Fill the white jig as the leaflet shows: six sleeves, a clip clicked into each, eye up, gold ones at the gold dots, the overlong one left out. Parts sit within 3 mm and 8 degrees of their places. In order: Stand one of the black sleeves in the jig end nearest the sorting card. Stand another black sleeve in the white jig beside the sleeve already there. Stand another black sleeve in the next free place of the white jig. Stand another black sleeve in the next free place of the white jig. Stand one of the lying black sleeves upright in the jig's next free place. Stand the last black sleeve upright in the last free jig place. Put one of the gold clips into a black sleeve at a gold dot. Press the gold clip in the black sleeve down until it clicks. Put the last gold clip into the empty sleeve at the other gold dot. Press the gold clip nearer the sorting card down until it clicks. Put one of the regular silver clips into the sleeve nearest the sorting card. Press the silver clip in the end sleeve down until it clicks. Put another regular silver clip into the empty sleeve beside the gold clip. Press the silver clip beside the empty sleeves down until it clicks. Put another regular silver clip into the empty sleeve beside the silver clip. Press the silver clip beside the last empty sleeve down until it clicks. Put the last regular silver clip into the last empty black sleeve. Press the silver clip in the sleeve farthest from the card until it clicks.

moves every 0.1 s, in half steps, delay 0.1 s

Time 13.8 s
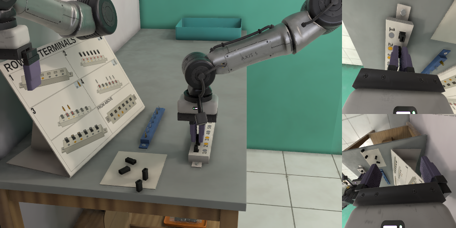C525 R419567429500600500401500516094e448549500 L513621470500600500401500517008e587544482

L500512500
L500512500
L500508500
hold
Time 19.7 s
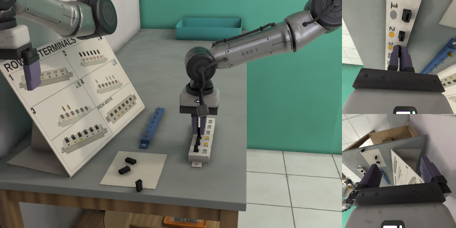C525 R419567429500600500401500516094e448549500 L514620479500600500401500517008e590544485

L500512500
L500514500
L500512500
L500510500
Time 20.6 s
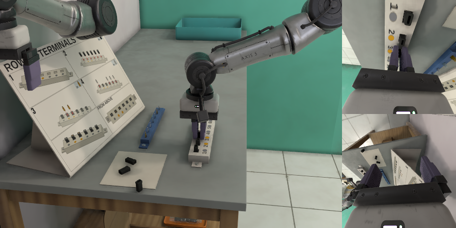C525 R419567429500600500401500516094e448549500 L514624479500600500401500517008e589545486

hold
hold
hold
L500498500
L500488500
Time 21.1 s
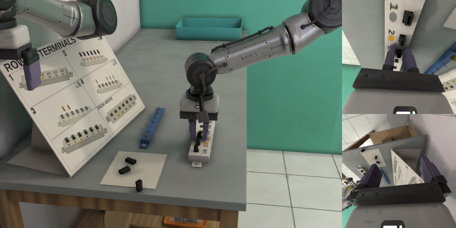C525 R419567429500600500401500516094e448549500 L514624479500600500401500517022e589545486

L498474499
L486468480500506500500
L470470455500514500500
L448478426500522500500e451488444
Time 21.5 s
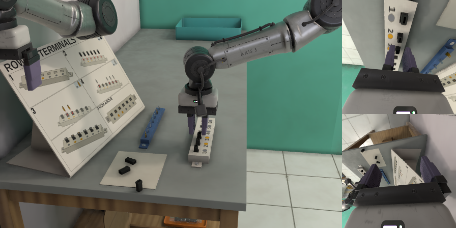C525 R419567429500600500401500516094e447549500 L513619476500600500402500520022e589544484

L434486408500528500500e430484434
L428492397500530500500e419482435
L425496398500530500500e414482441
L426500399500532500500
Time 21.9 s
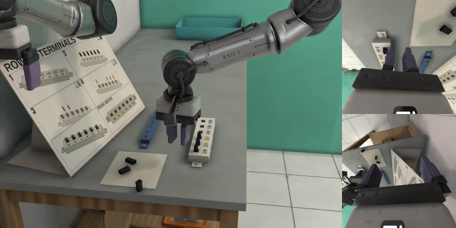C525 R419567429500600500401500516094e448549500 L499616457500600500408500539022e576541472

L428504397500532500500
L432508404500530500500
L439512415499526502500
L457516439499518502500
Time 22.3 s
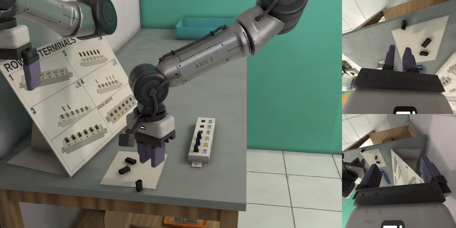C525 R418567429500600500401500516094e448549500 L484618436500600500419500559022e555537462

L475518462500512500500
L489514485
hold
hold
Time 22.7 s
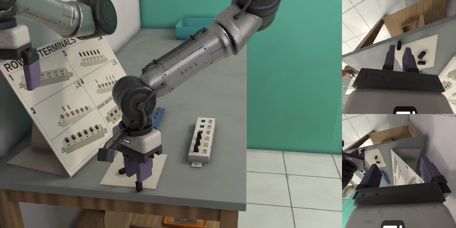C525 R418567429500600500401500516094e448549500 L479621429500600501424500565022e542535462

L501500498
hold
L500500500
L500508500
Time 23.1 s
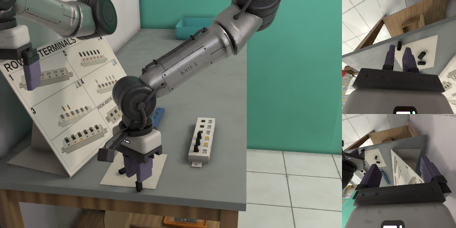C525 R418567429500600500401500516094e447549500 L479621429500600500424500565022e542535462

L498520499497502500500
L496526499
L497528500500502500500
L501520498
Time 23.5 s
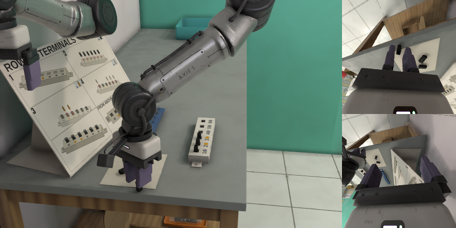C525 R418567429500600500401500516094e448549500 L478625428500600499424500565022e539535463

hold
hold
L500500500500500500478
hold
hold
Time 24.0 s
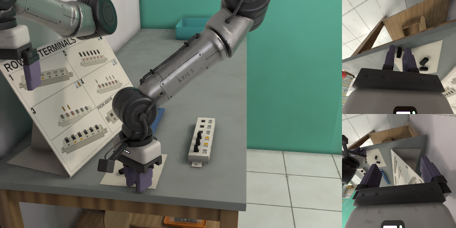C525 R419567429500600500401500516094e447549500 L478627428500600500425500566022e537536464

hold
hold
hold
hold
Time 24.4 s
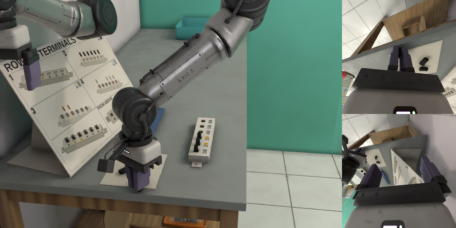C525 R419567429500600500401500516094e448549500 L478627428500600500425500566008e537536464

L500492500
L502482501
L508466507500498500500
L513452519500494500500e558492479
L527444542500488500500
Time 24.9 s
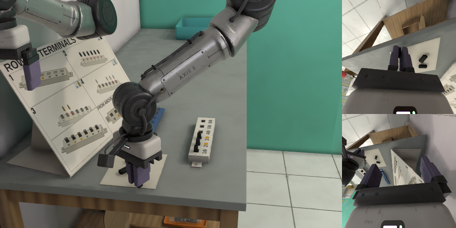C525 R418567429500600500401500516094e448549500 L479623429500600500424500565008e541535463

L542446568500482500500
L556458588503478500500
L561470595503476500500
L561480595500474500500
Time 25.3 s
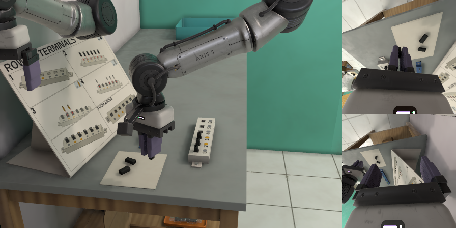C525 R419567429500600500401500516094e447549500 L487612442500600499417500556008e561536462

L561488598500474500500e581514538
L562498599503474500500
L562504599503474500500
L561512598500474500500
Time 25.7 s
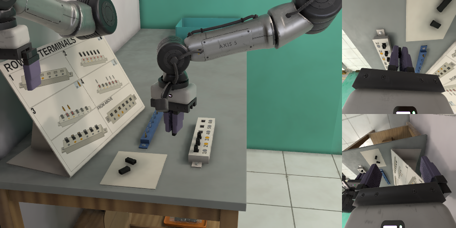C525 R419567429500600500401500516094e447549500 L500608462500600499408500540008e578539470

L558522595500474500500
L553534583500478500500e545514555
L541542565500482500500e533510544
L528542541500488500500
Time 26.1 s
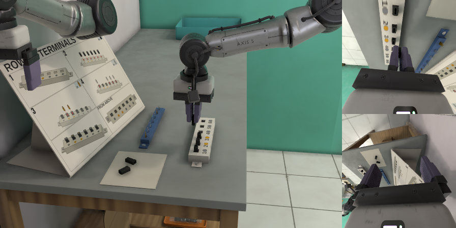C525 R419567429500600500401500516094e447549500 L512613481500600500402500522008e590543483

L513536522
L505522507
hold
hold
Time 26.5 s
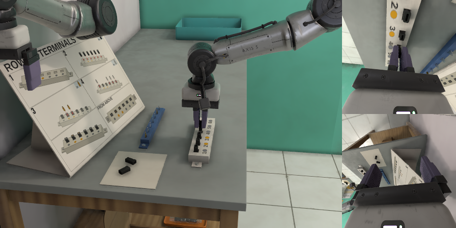C525 R418567429500600500401500516094e448549500 L516620487500600500401500517008e592544488

hold
hold
L500504500
L500508500
L499512502
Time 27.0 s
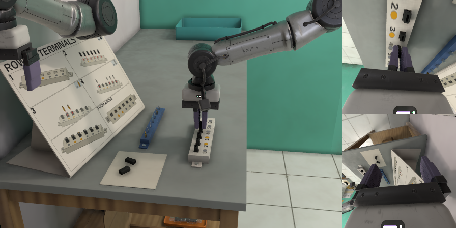C525 R419567429500600500401500516094e448549500 L516621487500600500401500517008e592545488

L499512502
L500512500
L500514500
hold
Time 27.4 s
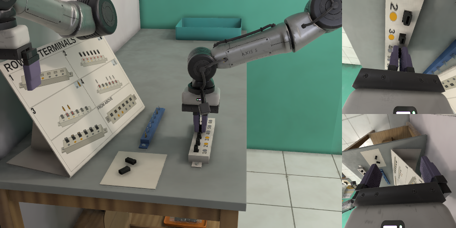C525 R419567429500600500401500516094e447549500 L516624487500600500401500517008e591545488

L500504500
hold
hold
L500500500501500498514
hold
